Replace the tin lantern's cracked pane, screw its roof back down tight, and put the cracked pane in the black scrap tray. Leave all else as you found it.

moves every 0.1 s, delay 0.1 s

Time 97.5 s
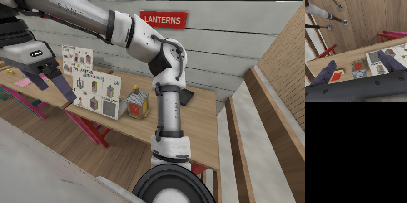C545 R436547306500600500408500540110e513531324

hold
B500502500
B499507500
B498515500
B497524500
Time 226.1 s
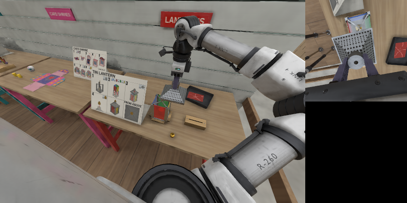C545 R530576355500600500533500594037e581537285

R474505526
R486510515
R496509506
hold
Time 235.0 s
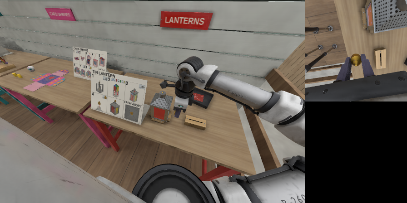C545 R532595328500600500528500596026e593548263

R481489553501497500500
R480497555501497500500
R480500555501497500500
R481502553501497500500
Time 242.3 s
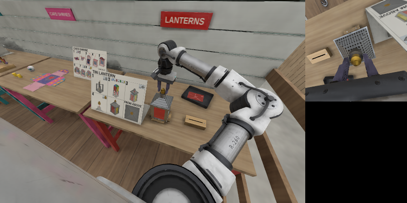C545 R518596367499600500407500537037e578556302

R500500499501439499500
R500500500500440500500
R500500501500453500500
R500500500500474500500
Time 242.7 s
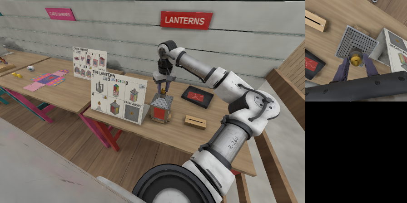C545 R519597367499600500410499457037e578558302

hold
hold
R500500500500501500463
hold
R500500500
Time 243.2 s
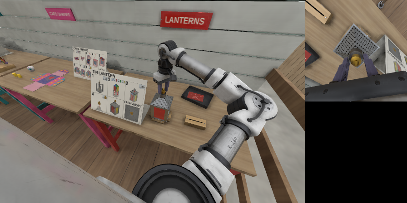C545 R518597366500600500416500445037e578559303

hold
hold
hold
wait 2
R500500500500523500500
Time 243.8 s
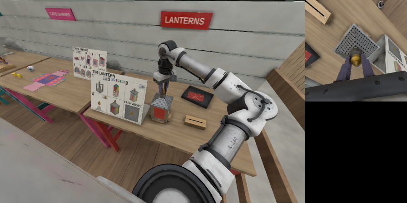C545 R519596367500600500416500445026e578559303

R500500500500546500500
R500500500500559500500e499483495
R500500500499560500500
R500500500499561500500
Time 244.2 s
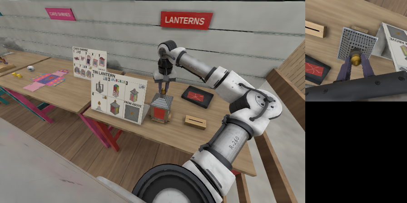C545 R518597367500600500400500492026e578556301

R500500500500561500500
R500500500500560500500
R500500500500560501500
R500500500500560501500
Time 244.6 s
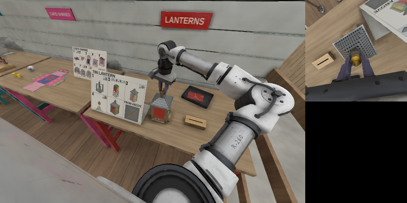C545 R518597367500600500428500569026e577549300

R500500500500561501500e499494498
R500500500500561500500
R500500500500560500500e499496499
R500500500500560500500e500502501
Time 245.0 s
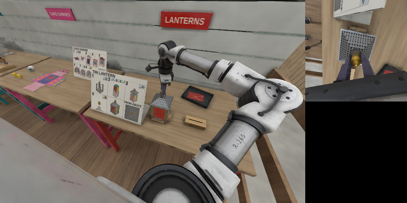C545 R518597367500600500503500600026e576545298

R500500500500560501500
R500500500500561501500e501504501
R500500500500561500500
R500500500500560500500e500502501
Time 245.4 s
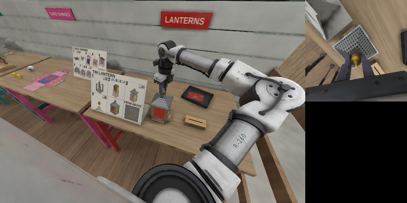C545 R518597367500600500569500573026e576545298

R500500500500560501500e501502500
R500500500500560501500
R500500500500561501500e500500500
R500500500500561501500e500501500
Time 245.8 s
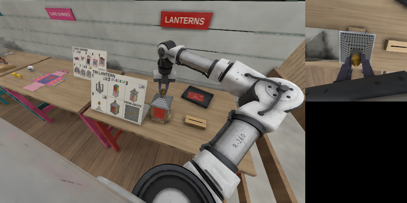C545 R518597367501600500599499487026e576544298

R500500500500560501500e501504501
R500500500500560501500e501502500
R499500500500560501500e501500499
R499500500500561501500e501502500
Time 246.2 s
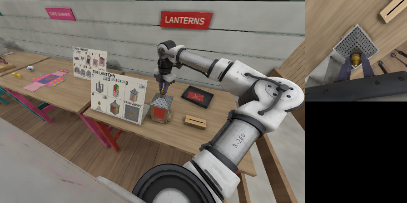C545 R519597367501600500557499418026e576545298

R499500500500561501500e500498499
R499500500500560501500
R500500500500556500511
R500500500500537500500
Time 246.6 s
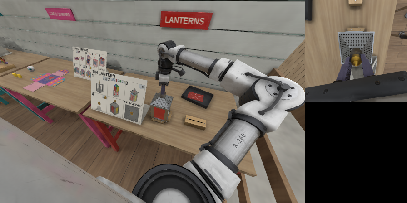C545 R518597367500600499477499403026e575543298

R500500500500516500500
hold
hold
hold
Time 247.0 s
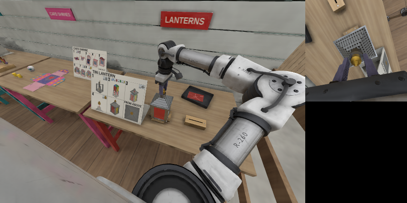C545 R518597366500600499446500416037e574540297

hold
hold
R500500500500477500500
R500500500500454500500e506518505
R500500500500440500500
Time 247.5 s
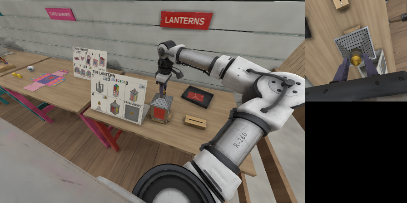C545 R519597367500600500464500407037e575541297

R500500500500440500500
R499500500500440500500
R500500500501440500500
R500501500500439500500
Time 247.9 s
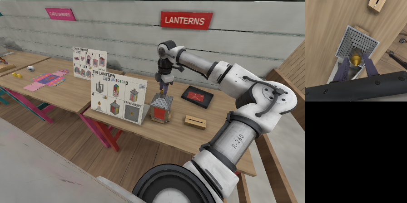C545 R518597367500600499544500410037e577548299

R501500500500439500500
R500500500500440500500e501517506
R500500500501440500500e501508502
R500501500501440499500e500500500
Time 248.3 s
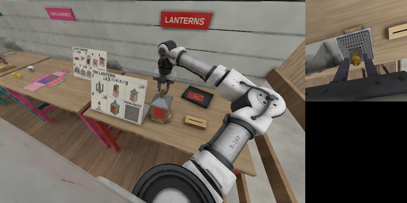C545 R519597367500600500596500473037e578555301

R500500500501440499500
R500500500500440500500e500500500
R500500500500439500500e500498499
R500500500500439500500
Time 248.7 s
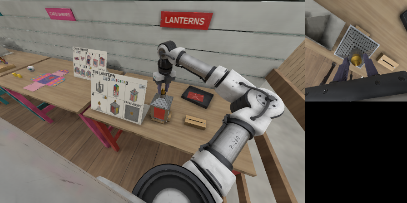C545 R518597367500600500590500544037e578556301

R500500500500440500500e500500500
R500500501500440500500e500495498
R500500500500440500500
R500500499500440500500e500501500
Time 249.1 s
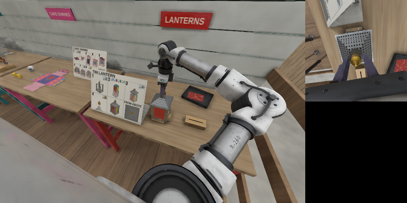C545 R518597367500600500517500599037e578554301

R500500500500440500500e500500500
R500500501501439500500
R500500500501439500500e500505502
R500501500500440499500e500497499
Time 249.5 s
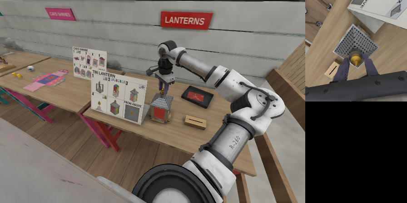C545 R518597367499600500438499578037e578555301

R500500500500440499500
R500499500500440500500e500500500
R500500500500439500500e500496498
R500500500500440500500
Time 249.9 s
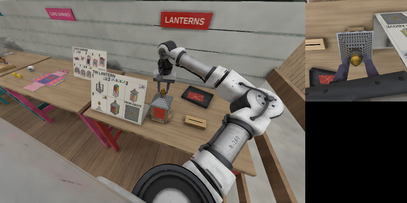C545 R518597367500600500400500507037e578556302

R500500499500443500500
R500500500500463500500
hold
R500500500500497499500
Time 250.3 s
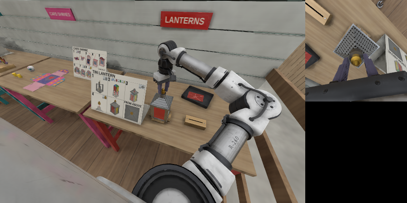C546 R518597367499600500416499446037e578557302

R500500500500500500463
R500500500500500500500
hold
hold
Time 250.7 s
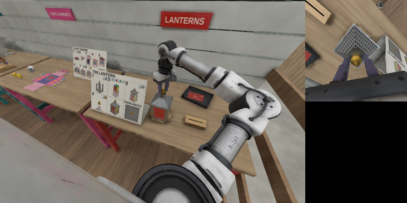C545 R519597367500600500416500445031e578557302

hold
hold
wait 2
R500500500500523500500
R500500500500547500500
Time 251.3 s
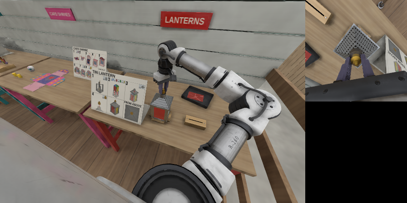C545 R518597367500600500416500446026e578557302

R500500500500560500500
R500500500500560500500
R500500500500560500500
R500500500500560501500e497481494
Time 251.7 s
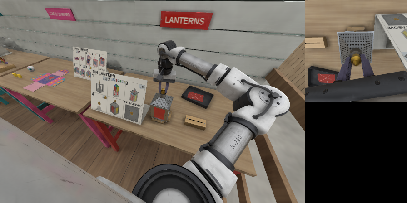C545 R518597367500600500403500524026e577552301

R500500500500560501500
R500500500500561500500e497485495
R500500500500561500500e500498499
R500500500500560501500
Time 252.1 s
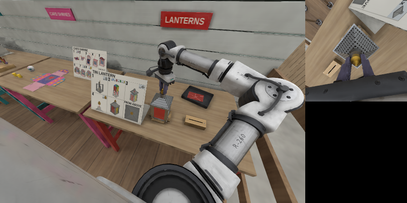C545 R519597367500600500453500588026e576545298

R500500500500560501500e500500500
R500500500500560500500e500500500
R500500500500561500500e500500500
R500500500500561500500e501502500
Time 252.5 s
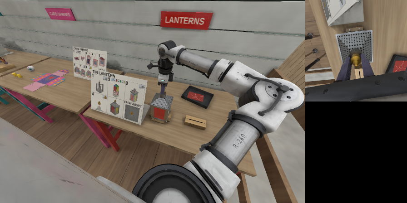C545 R519597367500600500533500594026e576545298

R500500500500560501500
R500500500500560501500e501503501
R500500500500560500500e500500500
R500500500500561500500e500502501
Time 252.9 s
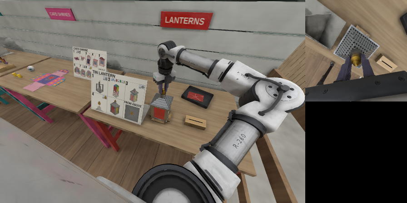C545 R519597367500600500592500538025e576545298

R500500500500561501500e500501500
R500500500500561501500
R500500500500560501500e500500500
R500500500500560501500e500501501
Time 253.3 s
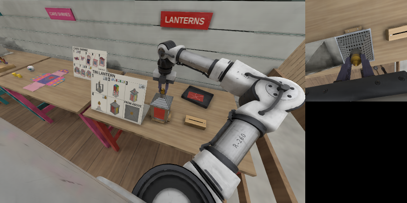C545 R518597367501600500590499457025e576545298

R500500500500560501500e501505502
R500500500500561501500e501502500
R500500500500561501500
R500500500500560501500e500500500
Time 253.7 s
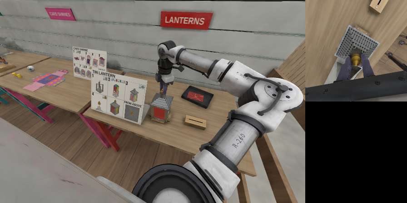C545 R519597367500600500528499404025e576545298

R500500500500560500500e500500500
R500500500500557500512
R500500500500537500500
R500500500500516500500
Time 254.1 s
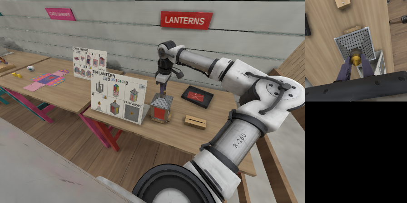C545 R518597367500600500451500413025e576544298

hold
hold
hold
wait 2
R500500500500476500500
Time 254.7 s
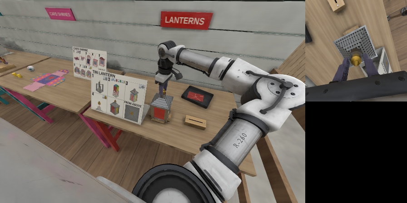C545 R519597367500600500446500416037e575542297

R500500500500453500500
R500501500500441500500
R500501500500440500500e504520506
R500500500500439500500
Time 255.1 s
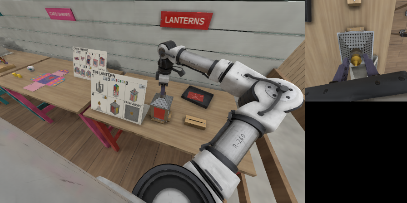C545 R519597367500600500494500400037e576546299

R500500500500439500500
R500500500501440499500
R500500500501440499500
R500500500500440500500e501506502
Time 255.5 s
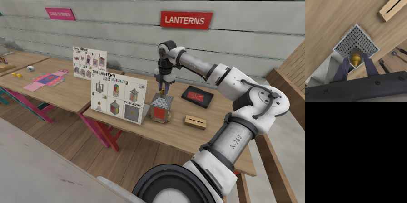C545 R519597367500600500570500429037e577553301

R500500500500440500500e500502501
R500500500500440500500
R500500500500440500500e500500500
R500500500500439500500e500495498
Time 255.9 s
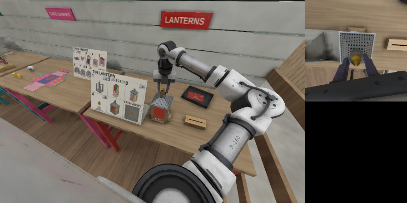C545 R519597367500600500600500504037e578555301

R500500500501439500500
R500500500501440500500e501501499
R500500500500440500500e500498499
R500500500500440499500
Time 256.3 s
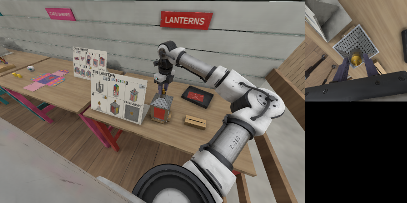C545 R518597367500600500564500577037e578555301

R500500500500440499500e500505502
R500500500500440500500e500498499
R500500500500439500500
R500500500500439500500e500502501
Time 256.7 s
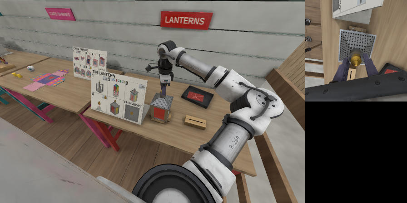C546 R518597367500600500486500599037e578555301

R500500500500439500500e500499500
R500500501500440500500
R500500500500440500500e500501500
R500500500500440500500e500495498
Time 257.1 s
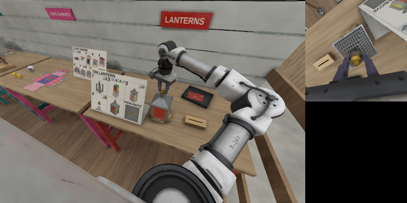C546 R518597367500600500423500564037e578555301

R500500500501440500500
R500500499501440500500
R500501500500443499500
R500500501500463499500
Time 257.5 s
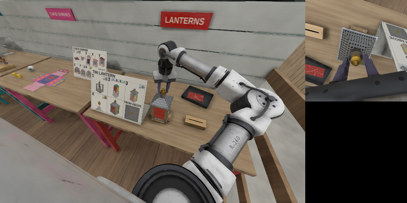C545 R518597367499600500403499476037e578557302

R499500500500484500500
hold
R500500500500500500463
hold
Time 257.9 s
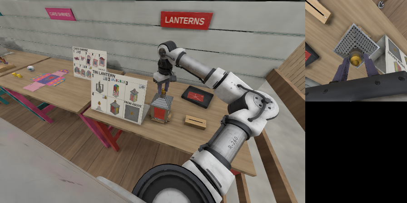C545 R518597367500600500417500445037e578559302

R500500500
hold
hold
hold
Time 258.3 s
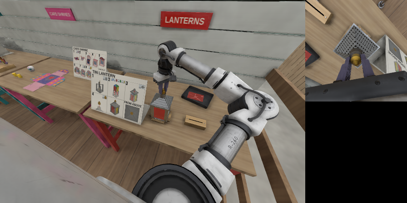C545 R518597367500600500416500445026e578559302

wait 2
R500500500500523500500
R500500500500547500500
R500500500500560500500
R500500500500560500500
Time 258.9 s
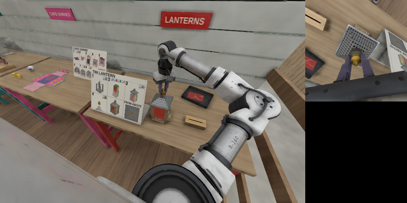C545 R518597367500600500404500472025e578557302

R500500500500560501500e499483494
R500500500500560501500
R500500500500560501500
R500500500500560501500
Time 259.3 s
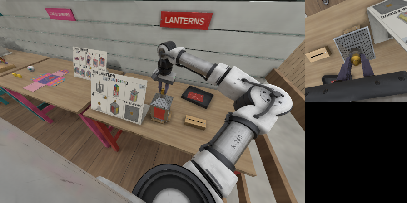C545 R519597367500600500415500552025e577550300

R499500500500561501500
R499500500500561501500e500497498
R499500500500560501500
R499500500500560501500e502505500
